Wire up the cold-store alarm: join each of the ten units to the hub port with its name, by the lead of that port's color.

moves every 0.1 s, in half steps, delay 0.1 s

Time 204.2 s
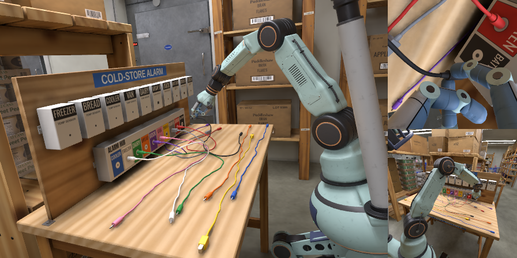C514 R495566567445581520424441529017t500528602i511500642m489500642e573481486

hold
hold
hold
hold
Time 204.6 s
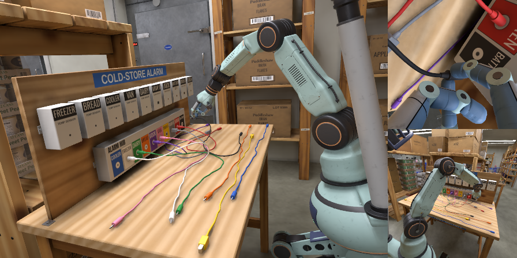C514 R495565567445581521424441529017t500528602i511500642m489500642e573482486

R491508494499500498500
R481516488
R473522484501502497500
R470522483500502496500
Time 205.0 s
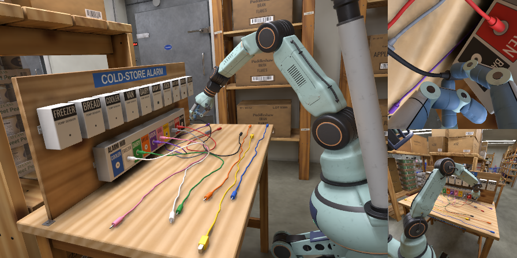C514 R492568565446581521424442529017t500528602i511500642m489500642e572482487

R473518487498502497500
R475512494499502498500
R483506499
R487502501
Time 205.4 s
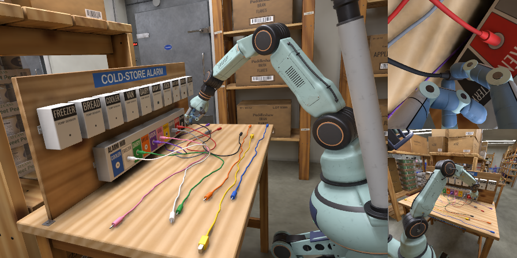C514 R487571563448583521423444531017t500528602i511500642m489500642e569484487

R487500506
R489500505
R490500504
R490500504
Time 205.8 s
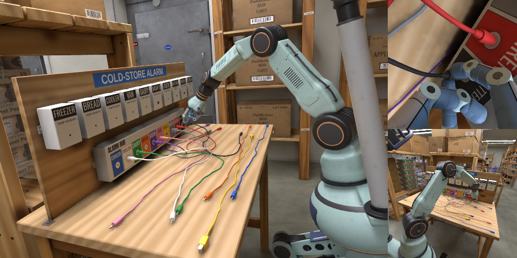C514 R484571564448583521423444531017t500528602i511500642m489500642e567486488

hold
hold
hold
hold
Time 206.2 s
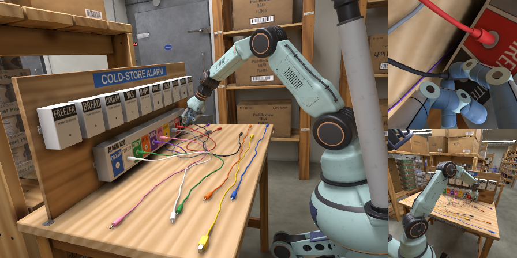C514 R483571564448583521423444531018t500528602i511499641m489499642e567486489

R494498502
R490498504
R490500504
R492500503
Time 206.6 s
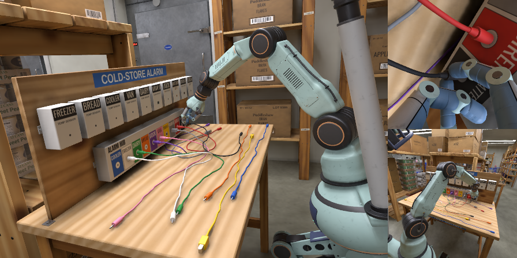C514 R483571564448583521423444531018t500528602i511498641m489498641e566487489

hold
hold
R498500501
R502500499
hold
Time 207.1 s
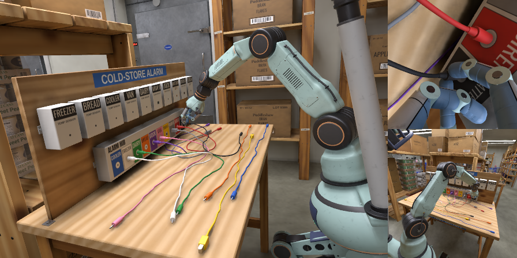C514 R482571564448583521423444531018t500528602i511497641m489497641e566487489

hold
Ri495502497m505502497
Ri511507498m489507498
hold
Ri512506497m488506497
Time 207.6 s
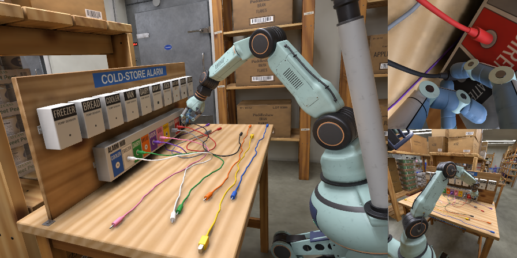C514 R483571564448583521423444531021t500528602i514501639m486501639e566487489

Ri511508503m490508503
Ri503506506m497507506
Ri497504505m504504505
Ri495502505m505502505
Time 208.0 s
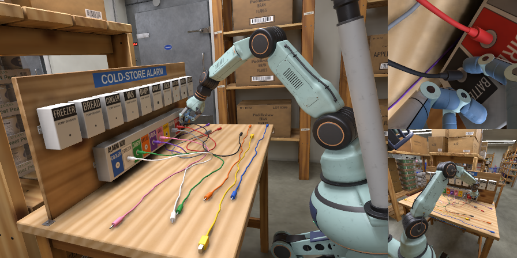C514 R482571564448583521423444531038t500528602i525509642m475509643e566487489

Ri496501503m504501503
hold
Ri499501501
hold
R504500500t500499499
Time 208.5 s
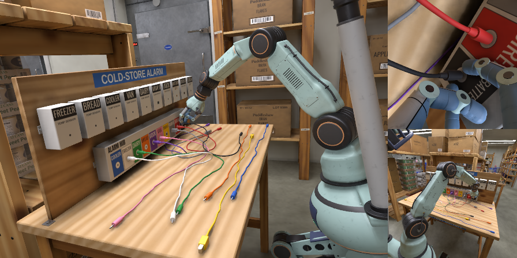C514 R482571564448583521423444531034t500528602i520511646m480511646e566487489

R522504493501496502500t500500499
R535508488500494504500t500500501
R527506490500496504500
Rt500500501
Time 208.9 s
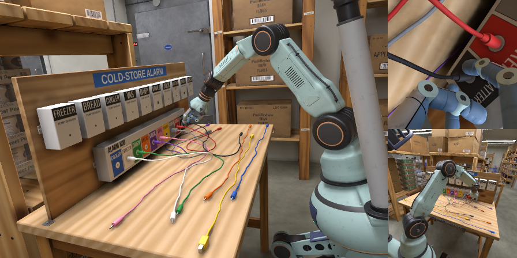C514 R487572563446581520424442528033t500528602i520511646m480511646e568485488

R500502500
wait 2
Rt500500499
Ri497499501m503499501
Rt500500501i494497497m506497497
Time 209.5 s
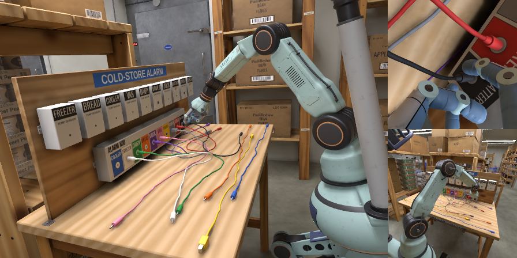C514 R488572563445581520424442528033t500528602i520511646m480511646e569484487

Rt500500501i494497498m506497498
Ri494497498m506497498
Ri495497497m506497497
Rt500500499i495497497m506497497
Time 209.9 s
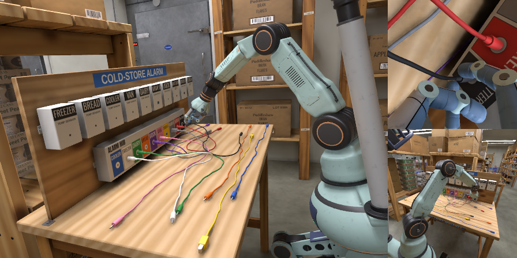C514 R488572563445581520424442528024t500528603i514508645m486508645e569484487

Ri495497497m505497497
Ri495497497m505497497
Ri495497497m505497497
Rt500499500
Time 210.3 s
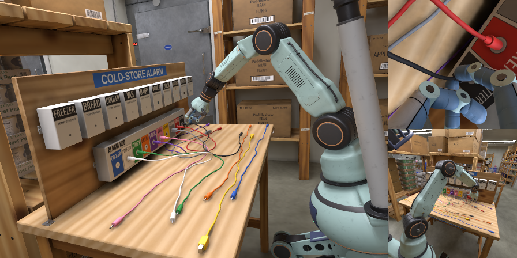C514 R487572563445581520424442528017t500528602i510506642m491505642e569484487

hold
hold
R490500504t500500498
R482500509
R474498512m504501499
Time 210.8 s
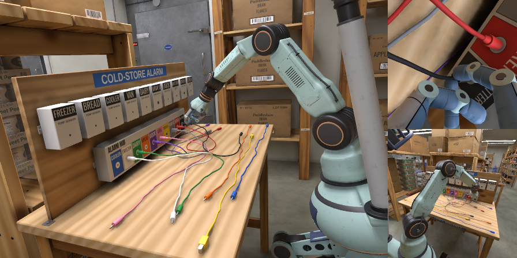C514 R486573563445581520424442528015t500527601i510502641m491502641e569485488

R468498513i497504500m502504500
R464496511i499507502m501507502
R464494511t500499498i500508502m499509503
R469496510
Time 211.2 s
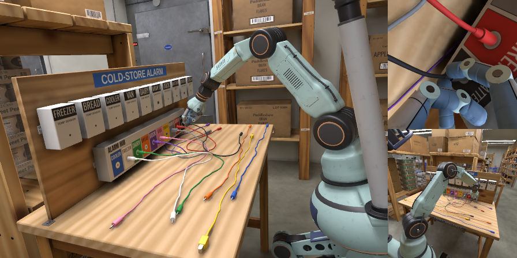C514 R482572565446582519423442528019t500527600i511495639m490492637e566487490

R483504506i498505500m502512503
R507506496t500500499i499505501m501506501
R519506493
R529504489i499500500m502502500
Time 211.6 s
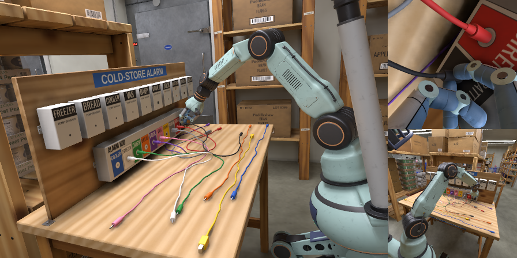C514 R481572565445581520424441528018t500527598i511505641m488504642e565488491

R530502488t500500501i500497499m503498499
R519502493t500501502
hold
Rm502500499
